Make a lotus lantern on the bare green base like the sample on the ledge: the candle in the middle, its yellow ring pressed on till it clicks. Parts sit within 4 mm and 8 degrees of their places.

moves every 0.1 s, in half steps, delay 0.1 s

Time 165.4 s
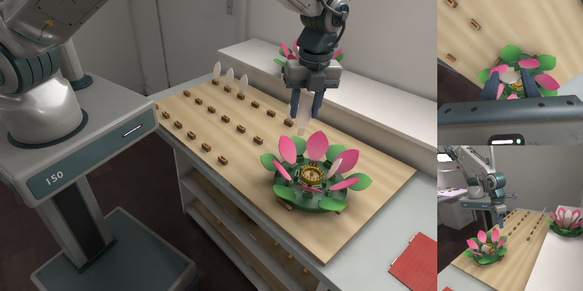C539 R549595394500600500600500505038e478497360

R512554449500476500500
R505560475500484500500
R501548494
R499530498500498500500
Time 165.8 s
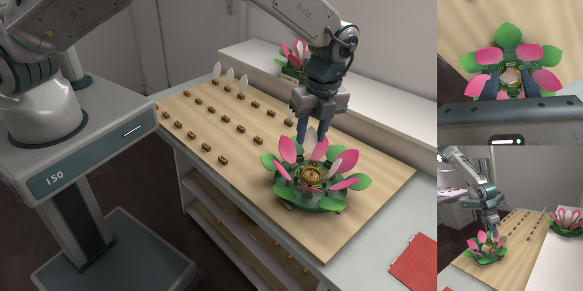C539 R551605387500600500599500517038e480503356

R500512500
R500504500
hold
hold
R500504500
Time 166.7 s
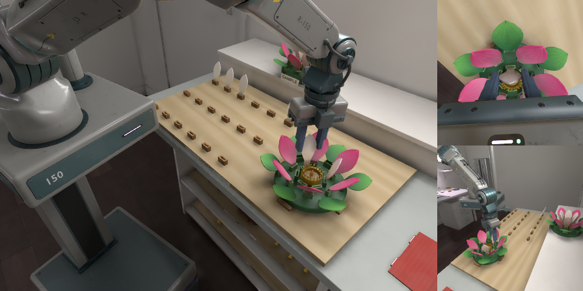C539 R551610387500600501598500517038e482506355

R500524500
R499516498
hold
hold
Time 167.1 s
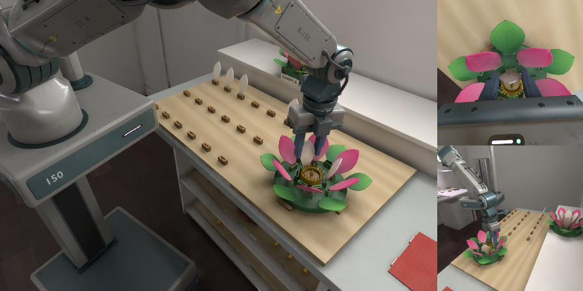C539 R551614387500600501598500518038e483508355

R500502500500500500509
hold
hold
hold
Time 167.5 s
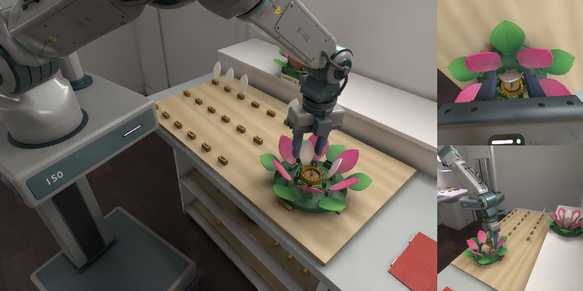C539 R551614387500600501598500518047e483508355

R499490498
R501472497
R502456499e488482493
R500448500
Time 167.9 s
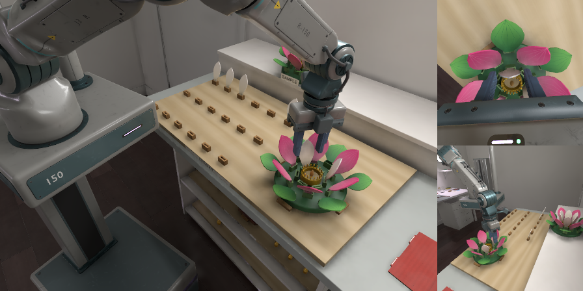C539 R551610387500600501598499517047e482507355

R501450504500508500500
R500450512499522498500
R502458525501540497500
R503472538499556496500
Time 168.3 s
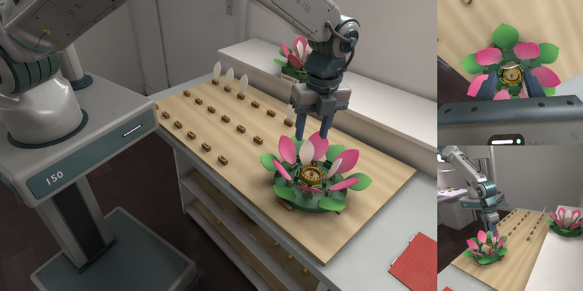C539 R551600388501600500600499507047e480501356

R504488547499564496497
R505496552498566494500
R505500552497568495497
R505502552497568495500
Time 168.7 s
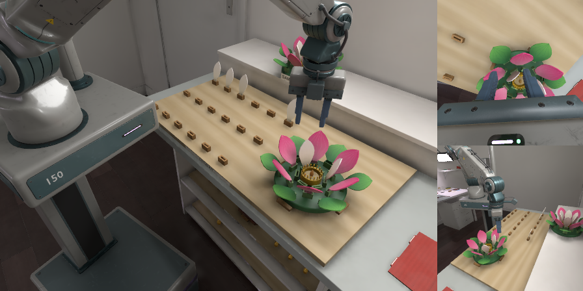C539 R552598398504600499593496463041e479497365

R505504552497568495497
R505504552497568495500
R503504553497568495497
R503504553496568498500
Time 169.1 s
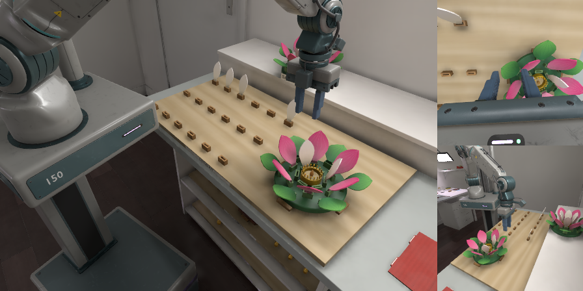C539 R553599410505600494559492420035e481496381

R503504553496568498497
R502504551496568498500
R502504551495566496497e509520554
R502502551493566497500
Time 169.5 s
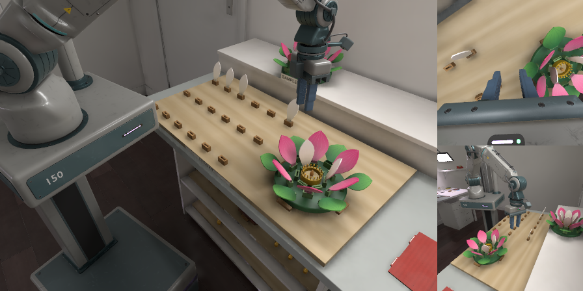C539 R554600421502599489515489402029e483499393

R502504551494568499497
R501504552496568501500
R501504552496568501497
R502504554496568501500
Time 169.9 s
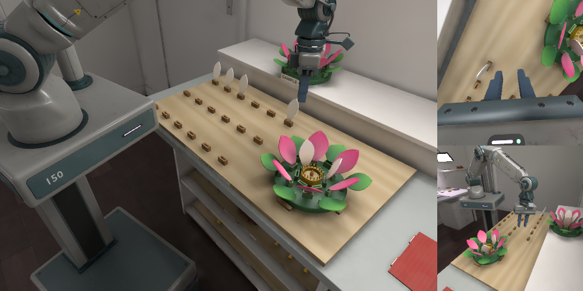C539 R554600430496599486474486405023e484504402

R500506555496568501497
R500508555496568501500
R499514546498556501500
R497522533500536500500
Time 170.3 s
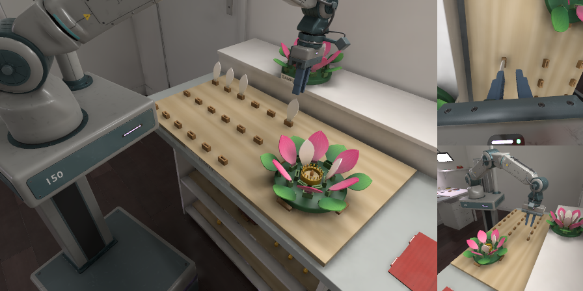C539 R554602441488598487432482428020e486513412

R498520516500518500500
hold
R499502503
hold
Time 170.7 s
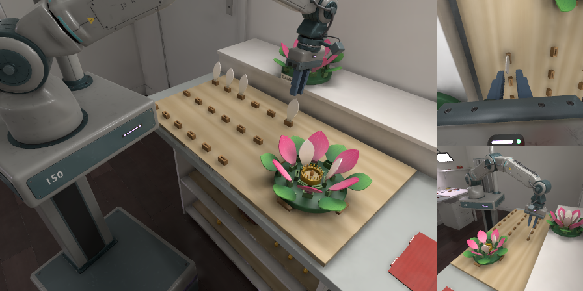C539 R554605445486598488424482437020e487518415

hold
R499514498
R497528495502500499500
R496538493
R494536494
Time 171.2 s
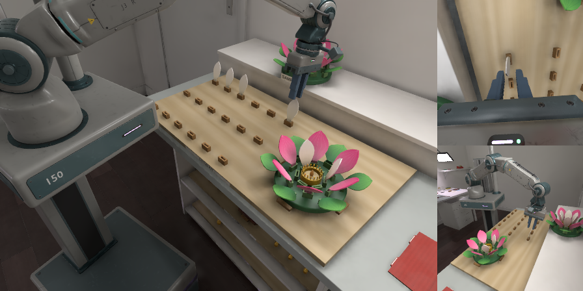C539 R553609444487598489424483437020e488519415

R495530496
R496520498
R498510497
hold
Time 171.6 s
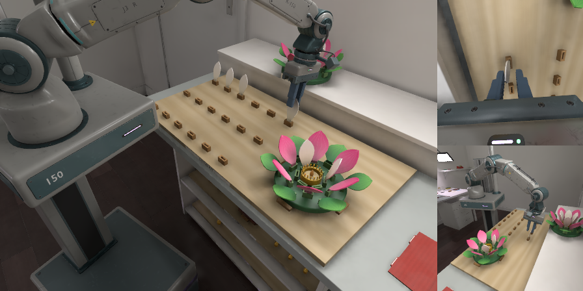C539 R552614444487598489424483437020e488520415

R500500500
R500500500500500500480
hold
hold
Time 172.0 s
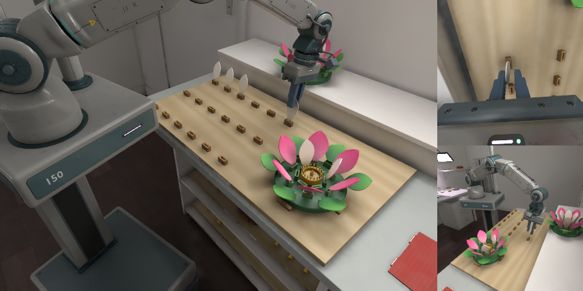C539 R552615444487598489424483437002e488520415

R500498500
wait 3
R499482498
R499464498
R498444494
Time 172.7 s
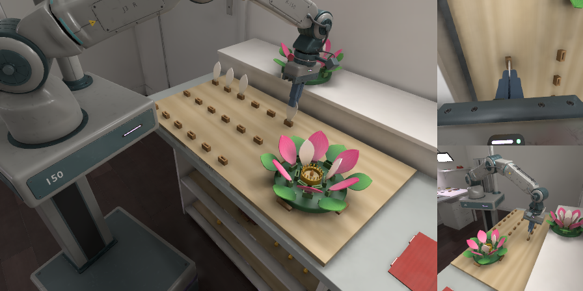C539 R552612443487598489424483437001e488518414

R498434487
R503422467
R503422443499500503500
R510436420
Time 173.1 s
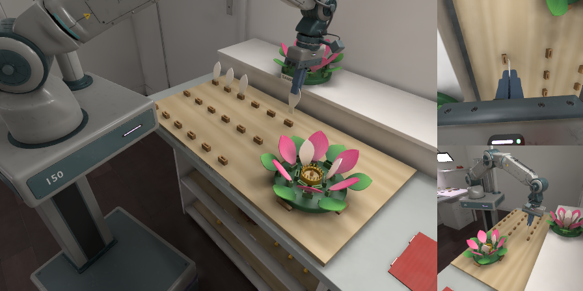C539 R552601441487599489425483437001e486511412

R514454405498500504500
R516464396
R516466396497500502500
R516468396
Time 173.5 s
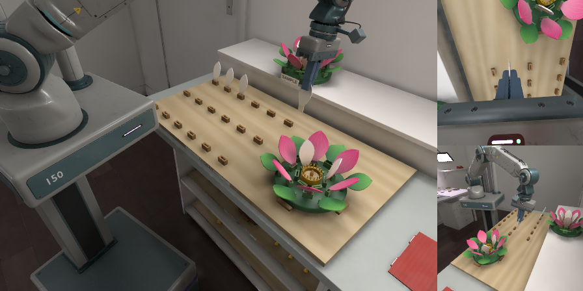C539 R555590422485598488425481437001e485504402

R516468396498500501500e502488444
R514468398499500503500
R514472400
R514496415498500501500
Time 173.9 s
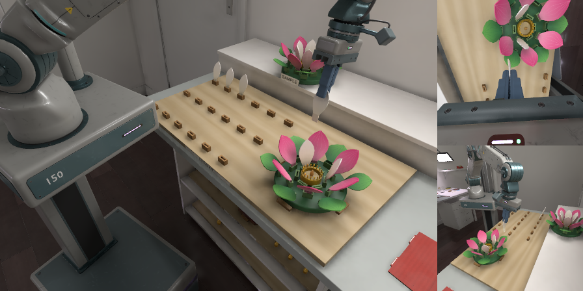C539 R558583401484598487425480437001e485501391

R511528429497500502500
R508566450
R505586468
R502584484498500501500
